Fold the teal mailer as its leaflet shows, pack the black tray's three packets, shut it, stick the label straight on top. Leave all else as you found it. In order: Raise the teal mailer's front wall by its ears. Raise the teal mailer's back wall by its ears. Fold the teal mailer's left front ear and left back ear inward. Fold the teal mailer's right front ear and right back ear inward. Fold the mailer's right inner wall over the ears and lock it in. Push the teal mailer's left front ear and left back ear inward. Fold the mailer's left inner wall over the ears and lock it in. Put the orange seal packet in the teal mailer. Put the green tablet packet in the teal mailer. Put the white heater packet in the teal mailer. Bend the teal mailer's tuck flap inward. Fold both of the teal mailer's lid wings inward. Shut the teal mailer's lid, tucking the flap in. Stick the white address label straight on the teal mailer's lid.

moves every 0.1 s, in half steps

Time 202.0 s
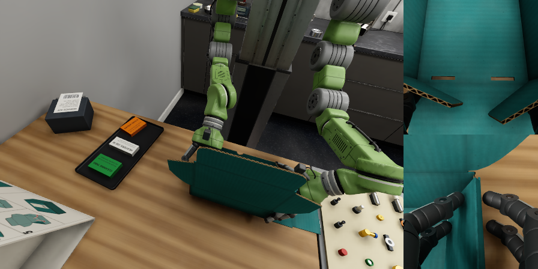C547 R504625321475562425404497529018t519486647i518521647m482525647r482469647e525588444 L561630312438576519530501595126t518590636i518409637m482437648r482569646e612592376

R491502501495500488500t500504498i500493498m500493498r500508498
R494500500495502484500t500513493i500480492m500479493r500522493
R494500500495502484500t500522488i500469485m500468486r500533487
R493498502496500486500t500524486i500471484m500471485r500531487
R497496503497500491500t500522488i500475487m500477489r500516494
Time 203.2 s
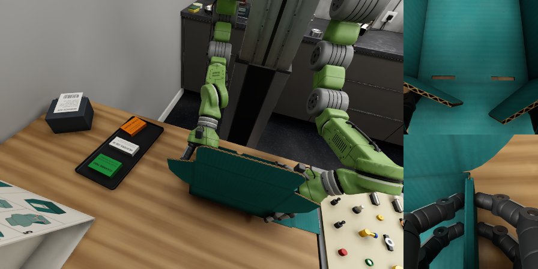C547 R503625321481560422405507529005t518489645i518510643m482512643r482486643e525588446 L561630313438576519530501595126t519590636i518409638m482437648r482569646e612592376

R502530501t501512495i500492497m500493498r500497501
R501540503t501511495i500493497m500495498r500497501
R499548502t500509496i500492497m500495499r500505498 Lr500497501
R499552502i500492497r500505498 Li500508505
R499556502i500493497m500495499r500504498
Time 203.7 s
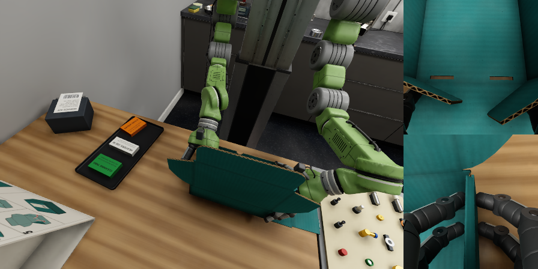C547 R503627320481558421405507529005t519490645i518511643m482514643r482487643e525589445 L561630313438576519530501595126t519589636i518408637m482436647r482567647e612592376

R499556502t499507498
Ri500493498r500499501 Lm500503501
hold
hold
R497536503496502505500t500508496i500489496m500491497r500503499
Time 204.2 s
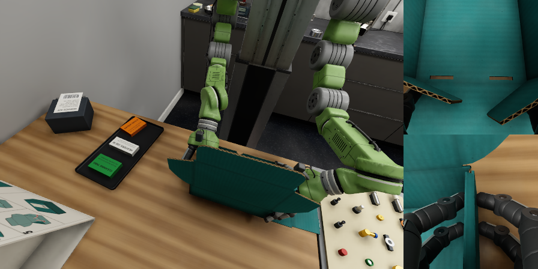C547 R504628320482562423404508529005t519491645i518512644m482514644r482487643e524589444 L561630313438576519530501595126t519589637i518408637m482435647r482567647e612592376

R495524503496502507500t500515492i500479490m500481491r500514493
R496512501496502507500t500519489i500474486m500476488r500518490
R497504501496502507500t499522489i500472485m500474487r500518491 Lr500496501
R499500502t499522488r500516492 Li500507504m500501500
R499498502 Li500506504r500494502
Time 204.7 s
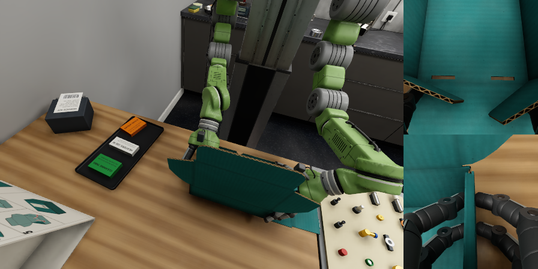C547 R503627321479562424404503529003t519491645i518510644m482511643r482491641e525589445 L561630313438576519530501595126t519590636i518410638m482437648r482569646e612592376

Rt500523488 Li500505503m500499500
R500498500
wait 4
R497498501
hold
hold
R496506501t500519489i500477488m500481490r500512494
R496516501t500517492i500481491m500485493r500508497
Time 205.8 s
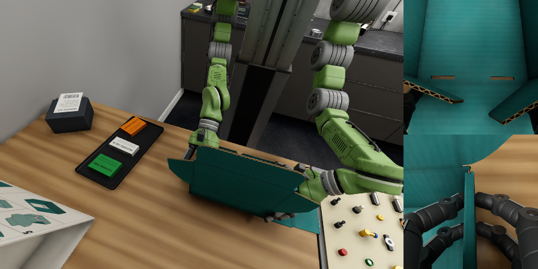C547 R503627321479561424404503529003t518491646i518510644m482511644r482491642e525589445 L561630313438576519530501595126t519590636i518409638m482437648r482568647e612592376

R496524501t500515493i500484493m500488495r500505498
R496534501t500513494i500486494m500490496r500503499 Lr500495501
R494542500t500512495i500487495m500491496r500502499 Lm500502500r500496501
R493548502t500511495i500488495r500502499 Li500507505m500503501r500497501
R493548502i500489495m500492496r500501499 Li500508505r500498501
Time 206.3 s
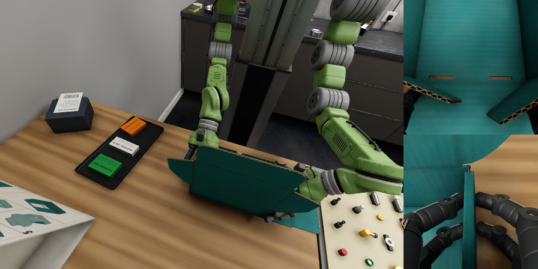C547 R503628321480561424404504529003t519491646i518510644m482512644r482490642e525589444 L562630313438576519530500595126t519589637i518408637m482435647r482566647e612591376

Rt500510495i500489496m500493497r500501500
Ri500490496
Rr500500501 L497516503
Rt499508497i500493497m500495498
R494548500t500503499i500497499m500498499
R494550500t500499500i500501500m500501500r500500499
R493552502t500499500m500501500r500499499
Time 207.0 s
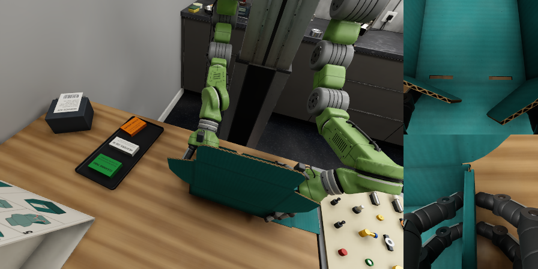C547 R503628321480562424404504528006t519490646i518511644m482513644r482489643e524589444 L562630313438576519530500595126t519589637i518408637m482435647r482566647e612592376

R493552502t500499500
hold
R491550501
hold
Rt500501499
Rt499503499i500499500m500500501r500497503
R491548501489504507500t499512495i500486495m500487496r500509498
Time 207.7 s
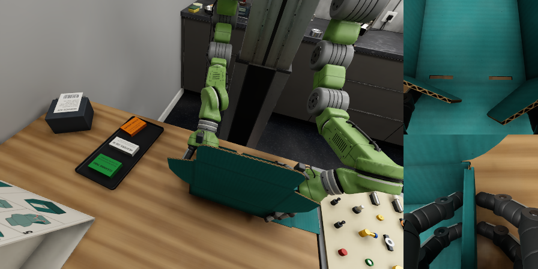C547 R503629321481564426404504528008t519488646i518513644m482514644r482488642e524588443 L562630313438576519530500595126t519589637i518408637m482435647r482566647e612592376

R491548501491504510500t499520489i500475487m500475488r500522490
R491550501t500522488i500472484m500472485r500526486
R491550501489502509500
R491550501489504509500m500475486r500522488
hold
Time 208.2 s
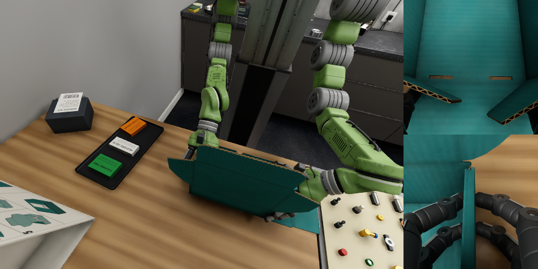C547 R503629321480564426404502528003t519491645i518510644m482510644r482491642e524588443 L562630313438576519530500595126t519589637i518408637m482435647r482566647e612592376

hold
R491552501491504516500
R491554503493504523500
R489556503494506525500
R489558503493508523500
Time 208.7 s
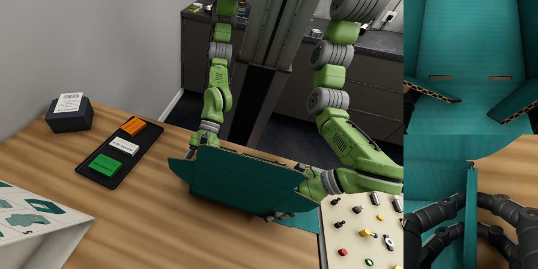C547 R503629321475564428404491525003t519491645i518510644m482507643r482487643e525588442 L562630313438576519530500595126t519589637i518408637m482435647r482566647e612592376

R491558501492508520500
R493560502490508513500
R494560500487510507500
R496562501
Rm500484489r500532485
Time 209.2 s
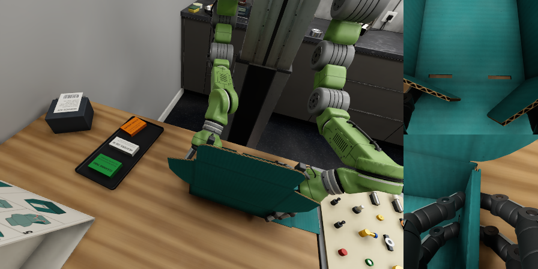C547 R502628321468563429405477522003t519490645i518509644m482502641r482482644e525588442 L562630313438576519530500595126t519589637i518409637m482435647r482566647e612592376

R496562501
R496562501483512493500t499517491i500480489m500488492r500525490
R498556499481512486500t500506498i500493497m500496498r500509498
R503550499480512477500t500499500i500501500m500501500r500500501
R503546499479512473500
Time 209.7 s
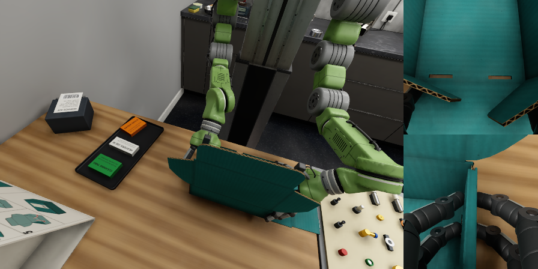C547 R502629321474564428404490526006t519488646i518510644m482506643r482483644e525588442 L562630313438576519530500595126t519589637i518409637m482435647r482566647e612592376

R500542500481510475500m500498499
R496538501481506486500t500501500 L495512503
R494536500485504495500m500493498r500502500 L495506503
R496536501487504500500t500502500i500498500m500491497r500503500 L494502505
Rt500503499m500490497r500504500 L494500506
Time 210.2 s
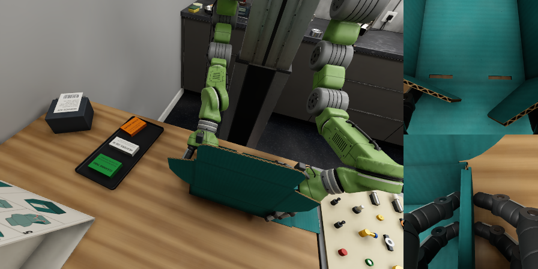C547 R503629321480564426404503529008t519487646i518510644m482509643r482483645e524589443 L562630313438576519529500596126t519589637i518409638m482436648r482566647e612592376

R496540501489502503500i500499500m500488496r500505500 L492498506m500502501r500497501
R496542501t500504498m500487495r500505499
R496544501m500486494 L492502504m500501500
Rm500485494
Rt500504498m500484493 L493504502
Rt500505498i500499499m500483493r500503499
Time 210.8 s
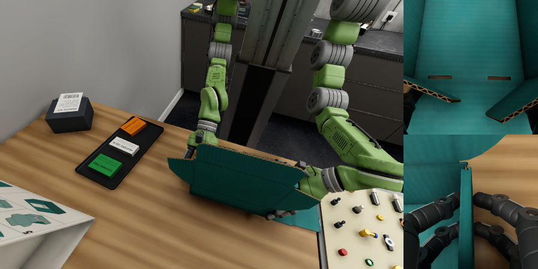C547 R503629321480564426404503528007t519487646i518510644m482508643r482487645e524588443 L562629314438576519529500596126t519589637i518409637m482436648r482565648e612592377

Rm500482492
R495548503490504505500m500482492r500504499 Lr500497501
R493554502489504509500t500506498m500481491
R491560503491504510500m500480491r500505499
R491564503491504510500t500507498m500480490
R488566505m500479489r500506498
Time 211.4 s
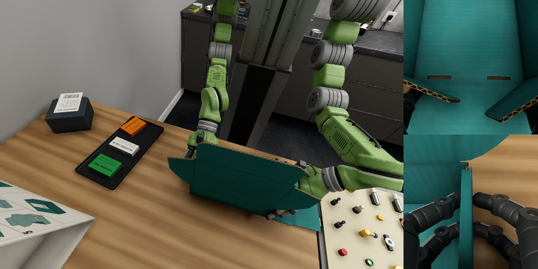C547 R503629321480564426404501527007t519487646i518510644m482507643r482487645e524588443 L562629315438576519529499596126t519589637i518408637m482436647r482564648e612592377

R488568505m500478489
Rt501507497m500478488r500507497
Rm500477488
Rt501508496m500477487r500508497
Ri500499500m500476486
Rt500507496i500501500m500477486r500507497
R488562505 L491512495
R490554505492506506500m500476486 L491520495
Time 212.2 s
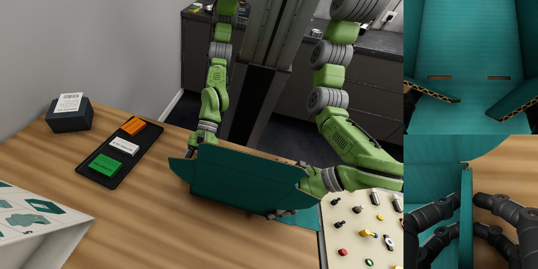C547 R503629321480564426404500527007t519487645i518510644m482507643r482487645e524588443 L562630314438576519529500596126t519589637i518408637m482437648r482565648e612592377

R492542504495506503500t500507497i500501500m500476485 L491524495
R495526503499506502500r500507497 L490528497501504498500r500496501
R499512497503506497500t500507497m500476484 L492528500501504496500r500495501
R501500496511504493500m500475484r500509496 L493528502502504492500r500494502
R501496496513504492500 L491528503502504488500r500496502
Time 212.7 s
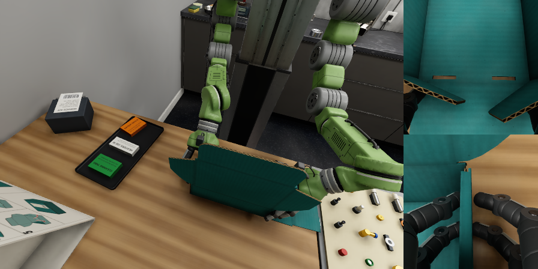C547 R503629321480571432404500528008t519487645i518511644m482507643r482486645e524587440 L562630313439578517529502596126t519592635i518412639m482441648r482569647e612592377

R501494496511502493500m500475483 L490528505500504485500
R501494496506502495500m500474482 L489528507501502484500
Rt500507498 L489528509500502481500
Rm500473481r500509496 L489528509500502481500
Rm500473480 L488528511500502481500
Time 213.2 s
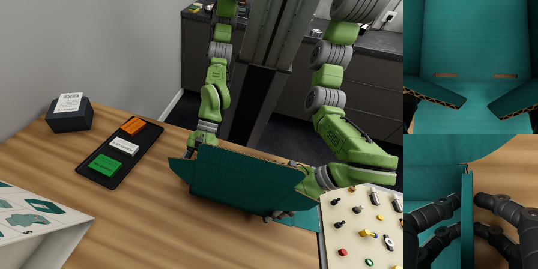C547 R502629321481574435404500529007t519488645i518511644m482507643r482487644e524586438 L561631313448584515530502596126t518593634i518409637m482440648r482570647e610591377

Rm500472479 L490528512i500506504
Rm500471479
Rm500471478
Rt499505499m500470478 Lm500499500r500496501
Rm500470477r500508497 L493524510t501497502i500506503r500497501
Rm500469476 L495508511505500504500t500499501i500502501r500499500
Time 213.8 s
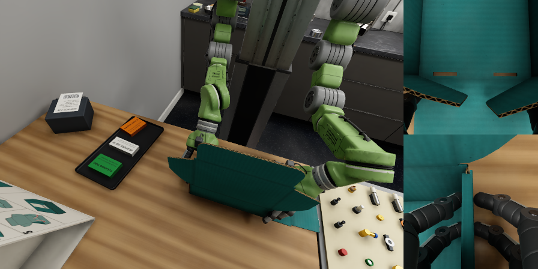C547 R502629321481574435404500529007t519488645i518511644m482508643r482488644e524586438 L561631313451586514530501595126t518593633i518407636m482439648r482570647e609591377

L497492510509498518500t500501499i500499500r500501500
Rt500505498m500469476 L496486507513498533500i500498500r500503500
Rm500469476r500508497 L496488507515500547500t500503497m500499500r500503500
L496494507516500555500t500503497m500497500r500502500
Rt501506498m500468476 L494498506518500558500t500505495i500500499m500491500r500506497
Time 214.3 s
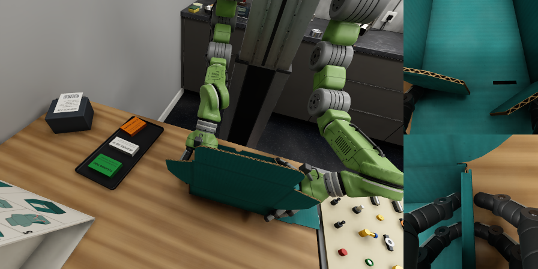C547 R502628321481573435404500529008t519487645i518511644m482507643r482487644e524586438 L560628314426564523529499596126t518596631i518405635m482434647r482574646e614592376

Rm500468475 L490502505515500553500t500503498i500496496m500484496r500514491
L487504507511500545500t501499501i500494495m500479491r500521485
Rm500468475 L489504507506502527500t501496504i500495495m500479485r500515489
L494502506503502511500t501494505i500498498m500482486r500507495
Lm500487488
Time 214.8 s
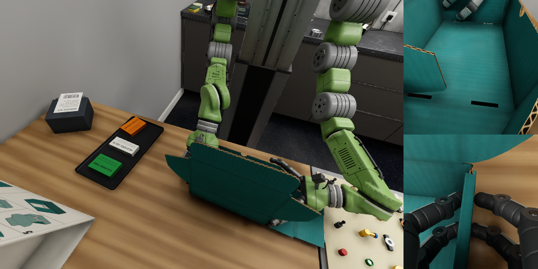C547 R502628320481574435404501529007t520488645i518511644m482504641r482485644e524586438 L558628314411536527528500596126t519595632i518395627m482405633r482592634e617593374

Rt499504498m500470476r500511497 Li500502501m500496496
Rr500512496 Li500503502m500502501
Rr500513496 Lm500502501
Rt500504498 Li500502501
Rr500514496 Li500502501
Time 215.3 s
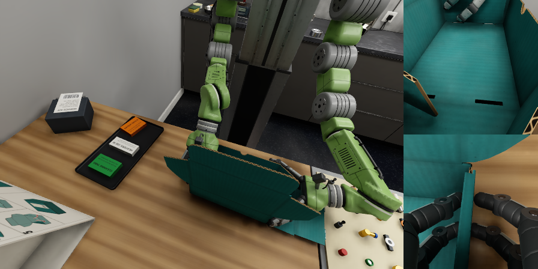C547 R502628321481574435404501529008t519488645i518511644m482504641r482484644e524586438 L559628314410535526528500596126t519593634i518397628m482406634r482593634e617593374

R502500501500500500500 L498504506t500507494i500502501m500492495r500508495
R502500501501496503500r500515496 L499506504t500508493m500489493r500510494
R500500500503494505500 L499508502m500491494
R500500500502492507500r500516495 L499508502m500497497
R499500502502492507500m500471477 L496506505m500499500r500501499
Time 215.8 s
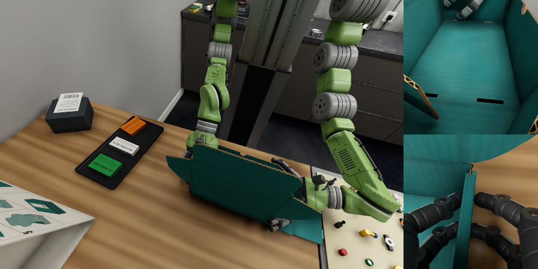C547 R502628320481574435403497525007t519488645i518511644m482504641r482484645e524586438 L559629314410535527528500596126t519600627i518399629m482398629r482602629e617593373

R499500502502492507500m500471477r500517495 L496502507m500499500
R499500502502494507500r500517494 L493500508
Rr500518494 L491500510i500499499
Rr500519493 L489500509i500498498m500501500
L492500506
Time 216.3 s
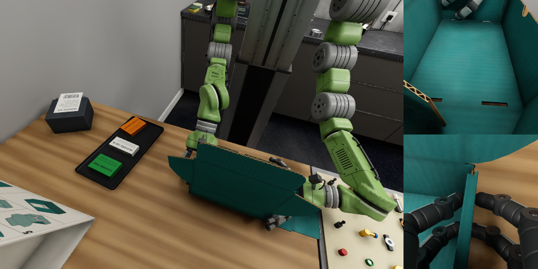C547 R502628320481574435402493520007t519489645i518512644m482503641r482484645e524586438 L557630315410535527529500596126t519600627i518399630m482398629r482601629e617593374

Rr500520493 L494498505i500498498
Rt499503499 Lt500501500i500497498
Rr500520492
Rt499502500m500472478r500521492 Li500498498
hold
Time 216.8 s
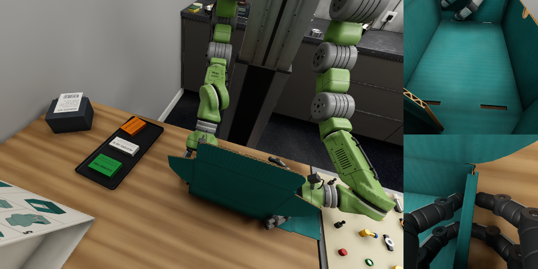C547 R502628320481574435402493520007t519488645i518512644m482503641r482484645e524586438 L557629315410535527529500596126t519601627i518396627m482398629r482601629e617593374

Rr500522491 Lt500495504i500502501m500506504r500494504
R501500503t500502499 Lt500489509m500512508r500488508
Ri500499500r500523491 L501498503t500488509m500513508r500487508
Rt501502499 Lt500499501m500512508r500489508
Rr500523490 L501496503i500499499m500497498r500492505
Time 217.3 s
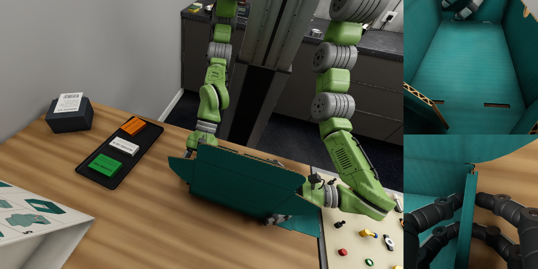C547 R502629320481574435402493520007t519488645i518511644m482504641r482485645e524586438 L557629315410535527529500596126t519591635i518399630m482409636r482589638e617593374

Rr500524490 L501496503r500494504
Rm500472479 Lt500491506i500509507m500514507r500488505
Rr500525489 L502498501t500491506i500508506m500514507r500493503
Rt500502499 L504498501r500495502
Rm500472479r500525489 L503498503i500507505m500510505r500493503
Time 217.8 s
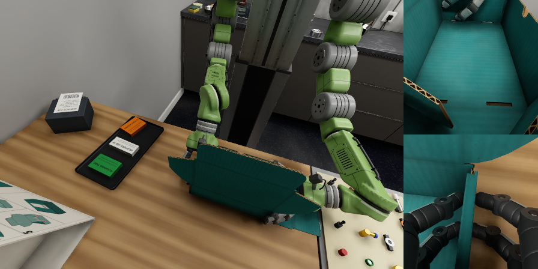C547 R502629320481574435402493520007t519488645i518511644m482504641r482485645e524586438 L557629315410535527529500596126t519588637i518403632m482412638r482581642e617593374

Rr500526489 L503496503t500498501i500507505m500510505r500489504
Rr500526488 Lt500498501i500508505m500511506r500487505
Rm500473479 L504498501t500497501i500508505m500513506r500485505
Rr500527488 L504498501i500508505m500514506r500484505
Rr500527487 L504498501t500494503i500510506m500516507r500488505
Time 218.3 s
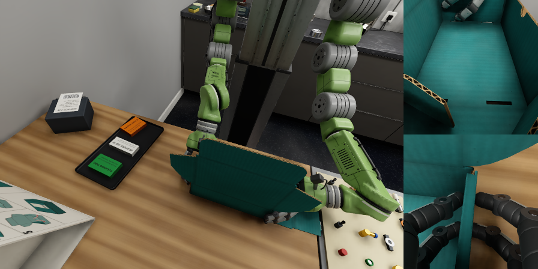C547 R502629320482574435402493520007t519488645i518511644m482504641r482485645e524586438 L558629315410535527529500596126t519584639i518407635m482414639r482579643e617593374

Rr500528487 L504496501t500494503i500511507m500518508r500487505
Li500511506m500519507r500485505
Rr500528486 L503498503t500496502i500512506m500520507r500483505
Rt499502499r500529486 Lt500496502m500521508r500481506
Lt500495502i500510505m500522508r500480506
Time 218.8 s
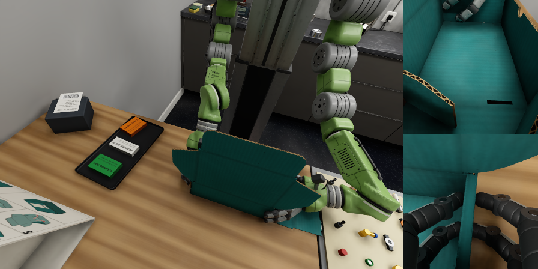C547 R503629320482574435402493520007t519488645i518511644m482504641r482485645e524586438 L558628314410535527529500596126t519579642i518413639m482416640r482578643e617593374

Lt500494502i500510505m500524508r500478506
R499498502r500530485 L503500503t500497501i500506503m500513505r500488504
R502498501498502499500t500502500 L503504503t500501500i500501501m500501501r500499501
R503498499492506498500 L501504503t500502499i500499499m500499499r500501499
R502502501487508494500m500474479r500530484 Lt500503499i500499499m500499499r500502499
R501506503483506495500t501503499r500530484 Lt500503498i500499499m500499498r500502498
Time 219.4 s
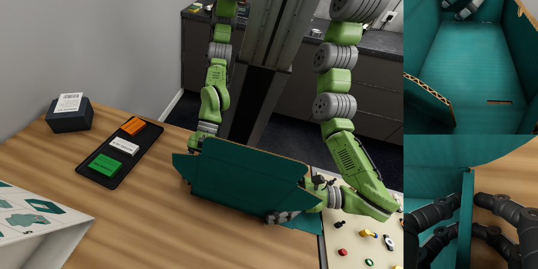C547 R503629320481571432403497523008t518487646i518511644m482505641r482486644e524587439 L559629314410535527529500596126t519581641i518410636m482414639r482580642e617593373

R499508504480504496500r500530484 Lm500499499
R498514506482504498500m500472479 Lr500501499
R496522505487504500500t500504498
R496530505491502501500 L499500502i500503502
R496540505491502503500
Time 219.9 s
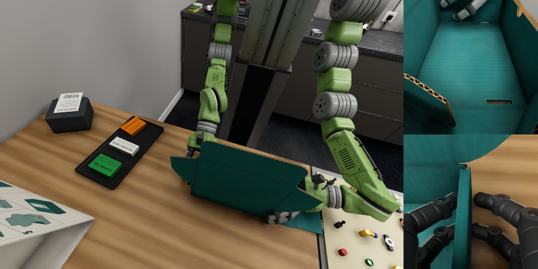C547 R503629320482563425403502525009t519486646i518511644m482505640r482487644e524589443 L559629315411535527529500596126t519583639i518407635m482413637r482582641e617592373

R494542505t500506497m500471480 Li500504502
R494544505 Li500505503
Rr500530485
Rt500506497 Li500506503
Rt500507497m500470481 Li500506504m500501501
L497500501i500507504
R494542506490504505500 L498500506m500501500
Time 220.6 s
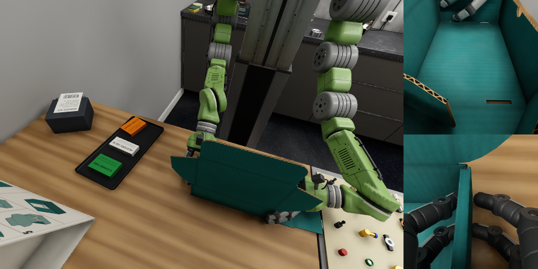C547 R503629320482564425403502524009t519486646i518511644m482505641r482487644e524589443 L559629315411535527529500596126t519583639i518408635m482412638r482582641e617592373

R494544506490506505500 L500500506m500501500
R492546506 Li500507504
R492550506492508506500t500508497m500470481 Li500508505
R489556507491510508500 Lm500502501
R487560507m500470482
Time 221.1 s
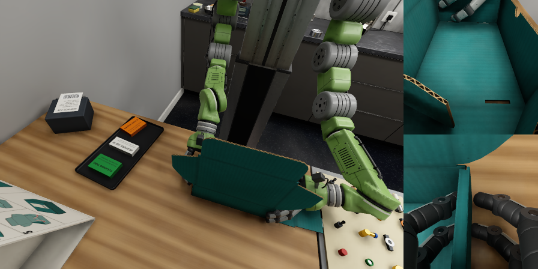C547 R503629320482563425403502524009t519486646i518511644m482504640r482486644e524589443 L560629316411535527529500596126t519583639i518408635m482412637r482582641e617593373

Rt500509496 Li500509505
Rr500531485 Li500509505
Rt500510496 Li500510506m500503502
Rr500532485
Rt500508496i500503500m500474483r500529486
Rm500475484 Lm500503502
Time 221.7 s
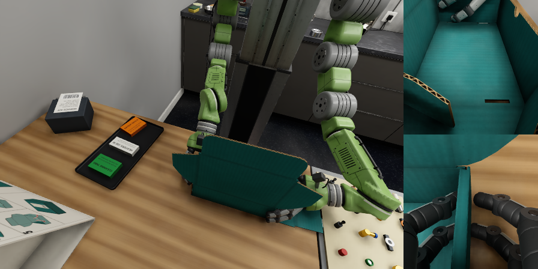C547 R503629320482564425403501524010t519486646i518511644m482504641r482486644e524589442 L560629316411535527529500596126t519583639i518409636m482412637r482582641e617593373

Rt499507496
Rm500476484 Li500510505m500504502
Rm500476485r500528487 Li500510506
Rm500477485
Rm500477486
Rm500478486
Rr500527487
Rt500507496m500479487
hold
Rm500480488 Li500510505
